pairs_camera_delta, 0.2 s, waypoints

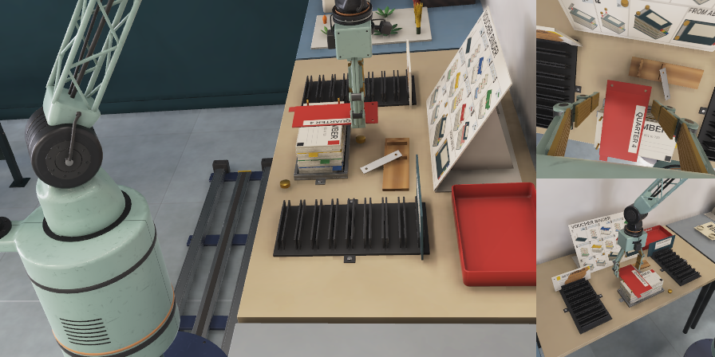R 223 -179 1704, 13 78 62, -10 63 -77, 126. Camera 942, -13 -82 -56

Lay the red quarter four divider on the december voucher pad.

position x=+6 y=+3 z=-1 rotation rx=-3.9 ry=+0.6 rz=+0.1
